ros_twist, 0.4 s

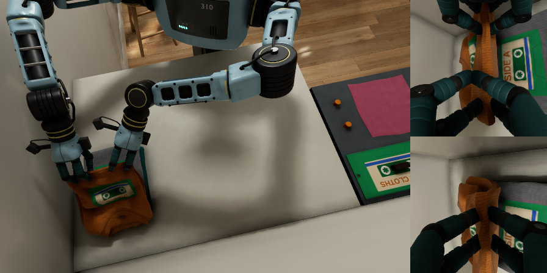R 670 -176 143, 59 20 -78, -68 -40 -62, 1, tips 17 -3 130, 19 15 130, -19 17 129, -19 0 129. L 611 -84 150, 73 -24 -64, -68 -40 -62, 0, tips 19 -3 129, 19 -12 130, -19 1 129, -19 18 130. Base. Camera 675 207 754, -33 -13 -93, -28 96 -4

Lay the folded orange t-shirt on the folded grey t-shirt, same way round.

right_twist: {linear: {x: -0.047, y: -0.026, z: -0.054}, angular: {x: -0.05, y: 0.09, z: 0.00}}
right_gripper: {position: 0.000}
right_thumb: {thumb_x: 0.000, thumb_y: 0.000, thumb_z: 0.000}
right_index: {index_x: 0.000, index_y: 0.000, index_z: 0.000}
right_middle: {middle_x: 0.000, middle_y: 0.000, middle_z: 0.000}
right_ring: {ring_x: 0.000, ring_y: 0.000, ring_z: 0.000}
left_twist: {linear: {x: -0.046, y: -0.025, z: -0.054}, angular: {x: -0.05, y: 0.09, z: 0.00}}
left_gripper: {position: 0.000}
left_thumb: {thumb_x: 0.000, thumb_y: 0.000, thumb_z: 0.000}
left_index: {index_x: 0.000, index_y: 0.000, index_z: 0.000}
left_middle: {middle_x: 0.000, middle_y: 0.000, middle_z: 0.000}
left_ring: {ring_x: 0.000, ring_y: 0.000, ring_z: 0.000}
cmd_vel: {linear: {x: 0.000, y: 0.000}, angular: {z: 0.000}}
